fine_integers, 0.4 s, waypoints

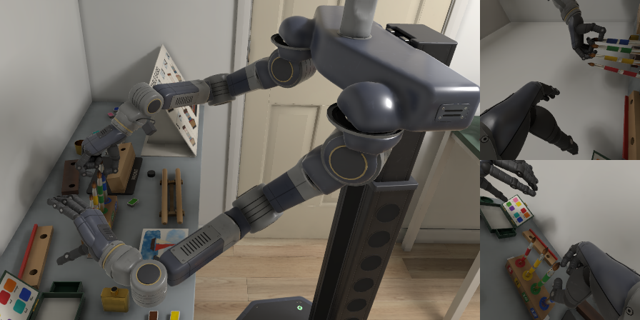R 591 -127 152, 17 12 -98, 90 38 20, 13, tips 17 27 106, 17 67 108, 7 44 74, -10 41 66, -22 39 59. L 631 103 180, 88 -32 -34, -3 69 -72, 96, tips 15 12 123, 21 -106 124, 4 -106 125, -13 -107 122, -28 -104 102. Base. Camera 410 777 788, -17 -82 -54, -98 16 7
59093,-12729,15213,16789,25514,3008,1329,1713,2721,10599,1745,6705,10757,660,4394,7371,-983,4087,6552,-2175,3924,5906,63121,10272,17987,-5242,19402,-8020,9600,1503,1200,12308,2111,-10568,12423,398,-10622,12529,-1255,-10690,12155,-2815,-10438,10221,0,0,0

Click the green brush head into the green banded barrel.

58932,-12276,15100,16702,25420,1674,1091,1758,2829,10649,1787,6589,10804,661,4395,7383,-984,3988,6599,-2171,3929,5916,63130,10258,17967,-5237,19404,-8014,9600,1501,1195,12309,2112,-10562,12425,398,-10616,12531,-1257,-10692,12153,-2816,-10435,10223,2,2,1
